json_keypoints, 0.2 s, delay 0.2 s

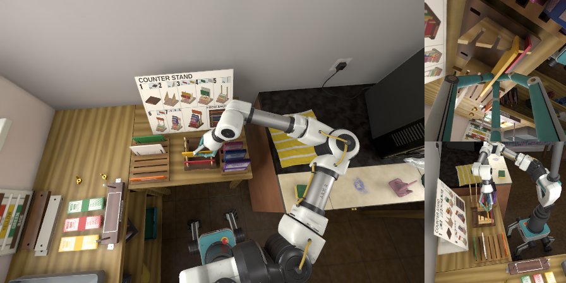R 548 -10 117, 5 44 -90, -99 17 2, 0, tips 0 -9 198, 5 4 198, -3 4 199. Camera 288 -20 890, 36 -8 -93, -23 -97 0
{"arm": {"points": [541.2, -62.3, 224.7, 557.8, -11.2, 116.9, 537.7, -7.8, 117.4], "thumb": [0.0, -9.3, 198.3], "index": [4.5, 3.6, 197.8], "middle": [-3.1, 3.6, 198.6]}}

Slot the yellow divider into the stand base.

{"arm": {"points": [541.3, -63.0, 214.3, 573.4, -14.6, 106.1, 522.2, -5.8, 107.3], "thumb": [0.0, 13.8, 188.5], "index": [-22.3, -13.2, 182.9], "middle": [24.0, -15.2, 182.6]}}
